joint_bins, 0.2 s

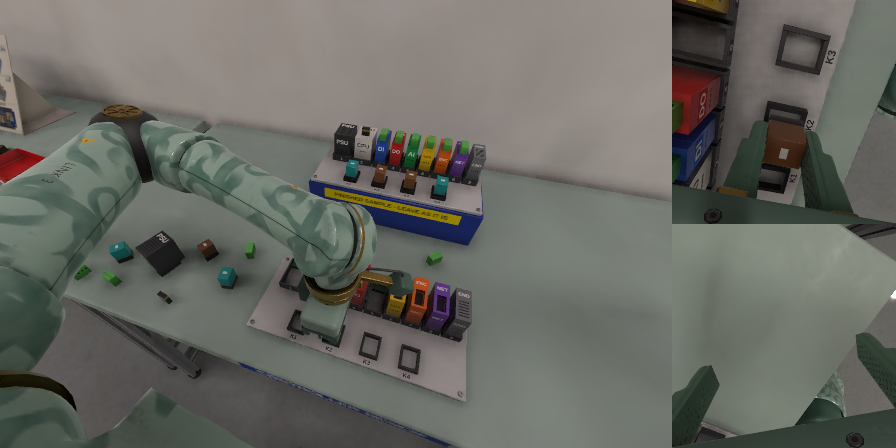R joints 125 73 -97 92 150 -137 116, 452 -469 251, 0 0 -100, -70 -71 0, 110. L joints 94 33 -98 133 111 -102 46, 327 101 54, 0 0 -100, -100 -6 0, 27. Torso joints 293. Base. Head 22 47. Camera 158 30 479, 64 26 -73, 37 -93 0

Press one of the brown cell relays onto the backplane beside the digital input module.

128 128 128 128 128 128 128 255 128 128 128 127 128 128 128 0 128 128 128 128 128 128
